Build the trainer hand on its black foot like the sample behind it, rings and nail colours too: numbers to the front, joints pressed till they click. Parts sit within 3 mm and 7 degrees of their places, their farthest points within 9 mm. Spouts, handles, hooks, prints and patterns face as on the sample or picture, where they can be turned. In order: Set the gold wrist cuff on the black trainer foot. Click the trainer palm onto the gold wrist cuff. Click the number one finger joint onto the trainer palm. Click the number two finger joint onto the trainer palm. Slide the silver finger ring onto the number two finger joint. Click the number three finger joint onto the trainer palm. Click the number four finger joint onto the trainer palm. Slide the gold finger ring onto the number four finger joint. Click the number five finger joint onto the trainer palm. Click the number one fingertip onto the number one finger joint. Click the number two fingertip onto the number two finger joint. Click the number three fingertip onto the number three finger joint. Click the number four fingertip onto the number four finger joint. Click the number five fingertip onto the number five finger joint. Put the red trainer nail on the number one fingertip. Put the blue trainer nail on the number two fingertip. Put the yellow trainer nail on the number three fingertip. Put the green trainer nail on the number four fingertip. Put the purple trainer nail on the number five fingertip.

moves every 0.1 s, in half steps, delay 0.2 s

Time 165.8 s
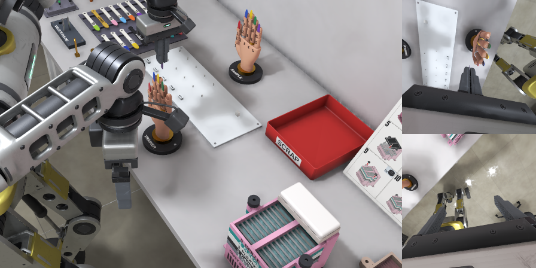C547 R477656368500600500510500400110e430610315 L486683481500600500416500446001e447628541

L512528443
L507540468
L505532489
L500518500
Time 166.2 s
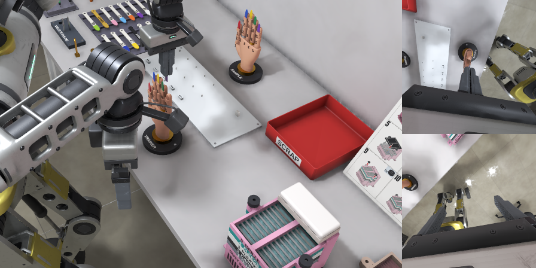C547 R477656368500600500510500400110e429610315 L490680464499600500416500446001e458623528

hold
L500500500
L500500500500498500500
hold
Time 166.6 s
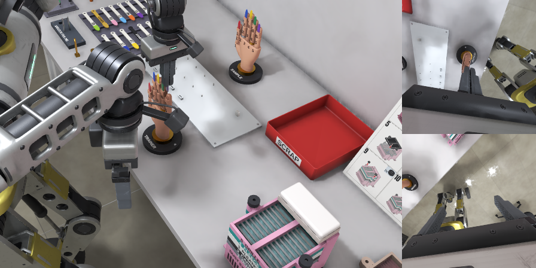C547 R477656368500600500510500400110e429610315 L490685463500600500416500446001e459625527

L500500500500500500500
L500500500
L498508499
L498518499
L499524502
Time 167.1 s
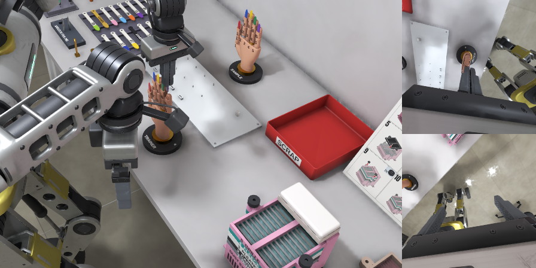C547 R477656368500600500510500400110e430610315 L490685462500600500416500445001e459625527

L502526501
L502526501
L500524500
L500520500
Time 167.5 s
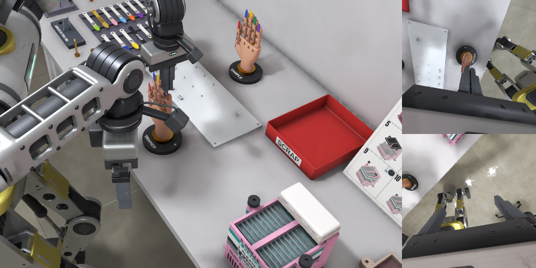C547 R477656368500600500510500400110e430610315 L490689463500600500416500446001e460627528

L500518500
L500514500
hold
hold
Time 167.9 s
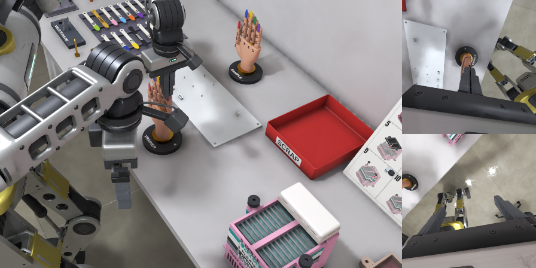C547 R477656368500600500510500400110e429610315 L490693462500600500416500446001e461629528

L501506503
L501502503500500500515
L500500500
hold
L500498500
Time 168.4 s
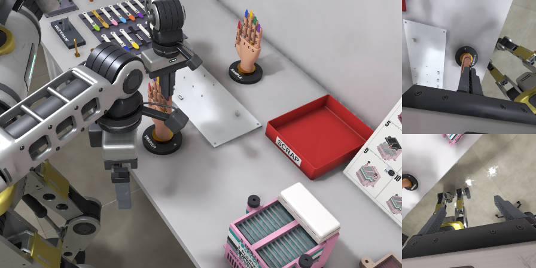C547 R477656368500600500510500400110e430610315 L490693463500600500416500446016e461629528

L500498500
L500488500
L497476501
L488454497
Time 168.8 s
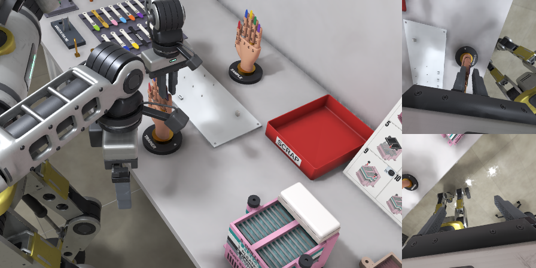C547 R477656368500600500510500400110e430610315 L490693462500600500416500446016e461629528

L476438493e484464499
L448436487
L426446482500500500534
L420470480
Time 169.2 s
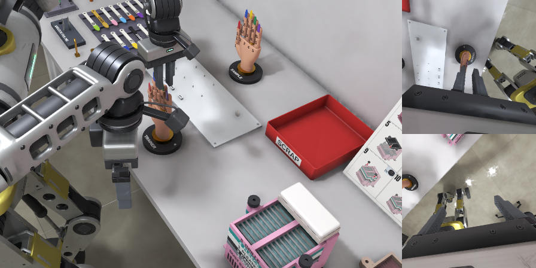C547 R477656368500600500510500400110e430610315 L487684462500600500416500445016e459624528

L426490482
L445500485
L466502489
L486500496
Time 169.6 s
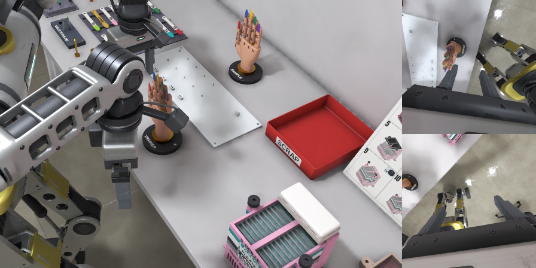C547 R477656368500600500510500400110e430610315 L471677458501600500416501445050e455618528

L496500499
hold
hold
hold
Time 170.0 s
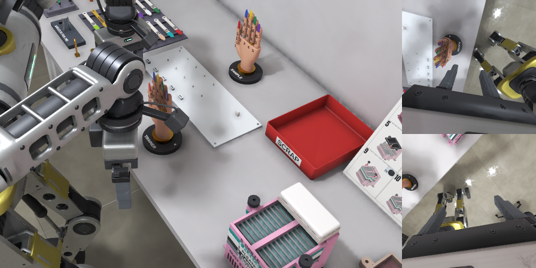C547 R477656368500600500510500400110e430610315 L467677457500600500416500445050e455617528

hold
hold
hold
hold
